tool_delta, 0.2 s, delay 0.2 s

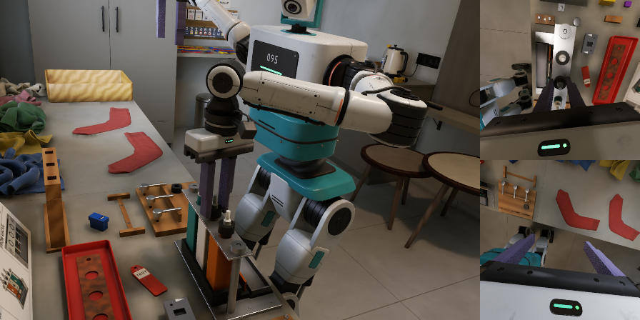R -197 167 1264, 0 100 0, -54 0 84, 128. L -9 410 694, 0 100 0, -77 0 -64, 31. Base. Camera 1362, 4 40 92, 99 -10 0

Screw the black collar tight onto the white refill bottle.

R500500500 L499499500500500509470 B500500500
